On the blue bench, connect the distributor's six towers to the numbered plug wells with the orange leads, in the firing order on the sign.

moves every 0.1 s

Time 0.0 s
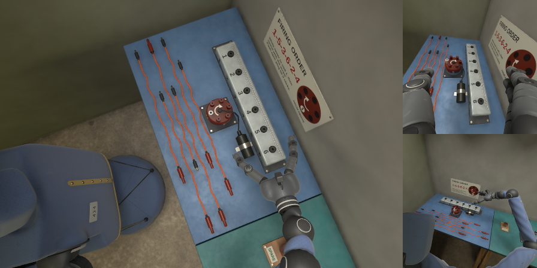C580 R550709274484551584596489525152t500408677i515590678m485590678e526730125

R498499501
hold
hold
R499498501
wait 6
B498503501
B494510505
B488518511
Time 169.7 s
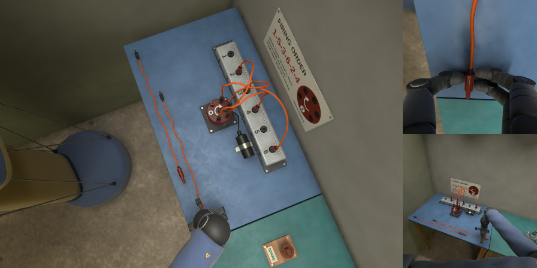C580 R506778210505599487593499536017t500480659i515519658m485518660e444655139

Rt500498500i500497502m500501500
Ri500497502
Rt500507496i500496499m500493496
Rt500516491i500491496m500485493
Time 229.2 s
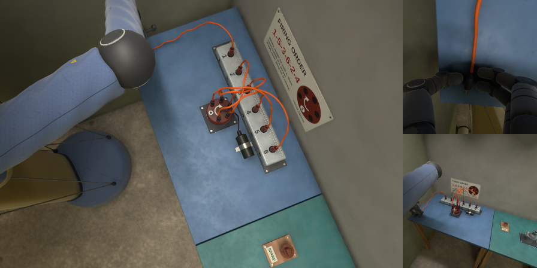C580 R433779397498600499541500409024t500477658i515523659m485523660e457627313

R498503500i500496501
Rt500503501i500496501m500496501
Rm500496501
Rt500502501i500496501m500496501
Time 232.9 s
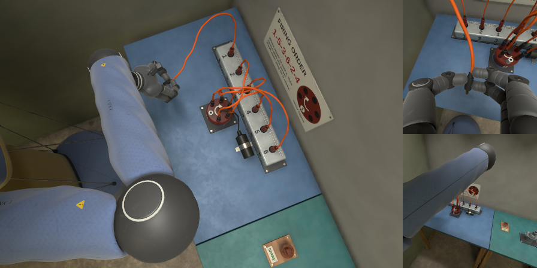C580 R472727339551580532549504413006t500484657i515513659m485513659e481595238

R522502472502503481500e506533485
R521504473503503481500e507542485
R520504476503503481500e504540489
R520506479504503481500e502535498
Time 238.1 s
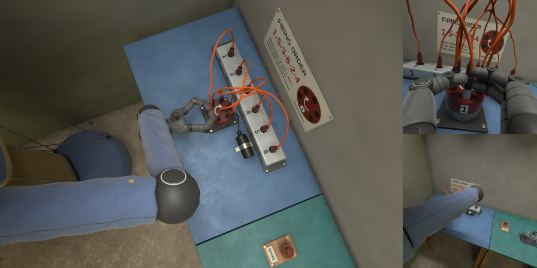C580 R510748319594501535535488407007t500484657i515513659m485514660e481648243

Rt500488502i500512500m500512499
Rt500487503i500514501m500513500
Rt500489501m500511501
Rt500496500i500505501m500505501
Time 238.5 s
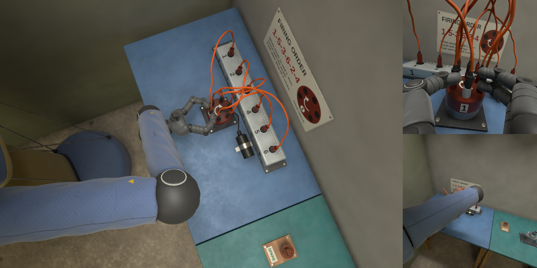C580 R510748318594501535535487407033t500471659i515527660m485526660e481648243

Ri500501500m500501500
Rt500501500
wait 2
R494498498
R489496497499500502500
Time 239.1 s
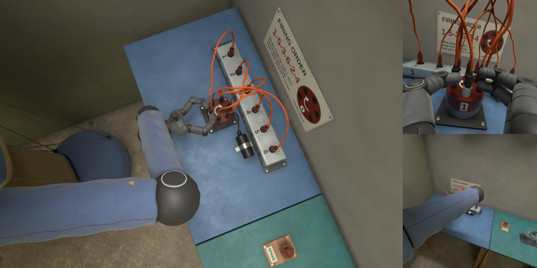C580 R508748318594501535535487407032t500472659i515527660m485527660e481649242

R486495496496500508500
R485493496493501513500
R484491495492502515500
R484492495492502515500e505467498
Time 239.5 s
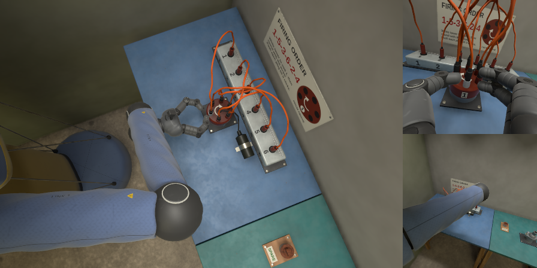C580 R502746315592523532536485408032t500472659i515527660m485527660e482642236

R484490495492502516500e504458502
R482489495493502516500e504459499
R479488494494502516500e501468487
R477485494494502517500e501479478
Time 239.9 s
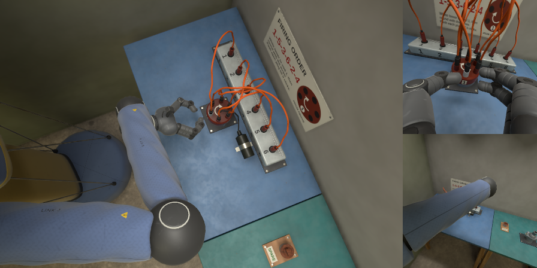C580 R495743312584547526537485408032t500472659i515527660m485527660e484630227

R474481494494502517500e499482483
R473476495495503516500e499467498
R474473495496503514500e500454503
R474472494496503513500e498458495
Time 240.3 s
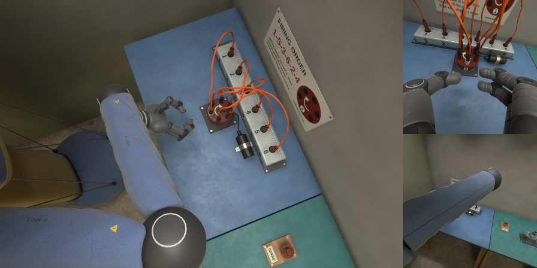C580 R484733309572567520537488408032t500472659i515527660m485527660e484617225

R476471494496503511500e497459496
R480471493497503509500e494448506
R484474495497502506500e492445512
R487479497497501504500e490451515
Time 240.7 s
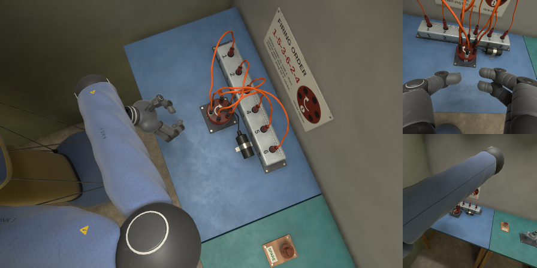C580 R476723305564575516536488408032t500472659i515527660m485527660e481596229

R491485499e493469509
Re497488502
R499498500499501500500
hold
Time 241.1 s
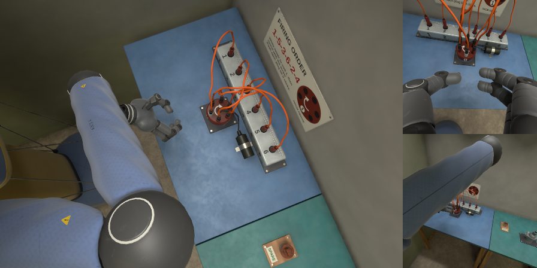C580 R475720305563576514536487407032t500472659i515527660m485527660e479587233

hold
hold
hold
R497498501
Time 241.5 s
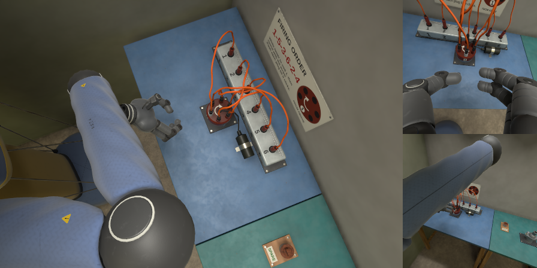C580 R475720305563576514535487407032t500472659i515527660m485527660e479587234

hold
R498499501
R498499501
hold
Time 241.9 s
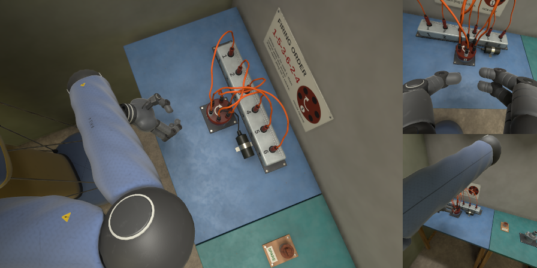C580 R475720305563576514535487407032t500472659i515527660m485527660e479587234

hold
hold
hold
hold
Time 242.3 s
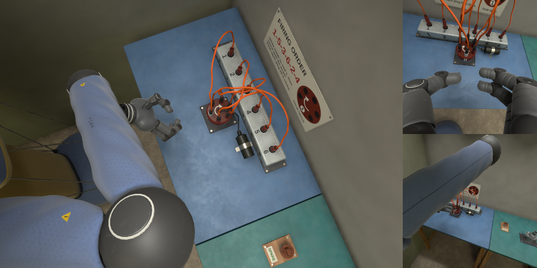C580 R475720305563576514535487407032t500472659i515527660m485527660e479587234

done
